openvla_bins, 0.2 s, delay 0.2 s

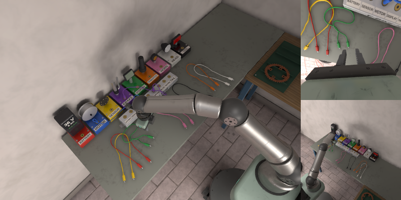R -14 133 1080, 11 51 85, 39 -81 44, 28. Camera 1117, -7 -50 -86

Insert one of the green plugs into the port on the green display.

130 140 144 120 144 118 66
